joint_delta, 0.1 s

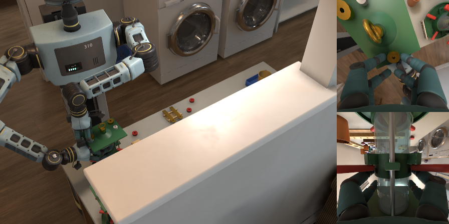R joints 79 49 -113 96 -5 46 -27, 414 -32 155, -17 95 -27, -99 -17 0, 70, tips 18 -42 130, 19 44 131, -19 40 131, -19 -39 131. L joints 101 -1 -94 81 -79 87 63, 415 -98 240, 0 0 -100, 95 -31 0, 28, tips 19 23 130, 19 -22 130, -19 -11 127, -19 10 127. Torso joints 713. Base. Camera 1428 -197 1343, -64 29 -71, 42 91 -2

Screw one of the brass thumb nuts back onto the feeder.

R500500500500500500499485t500510499i503483499m503485498r503514499 L513491482468518491843501t499500500i500499500m500490503r500510503 B500500500
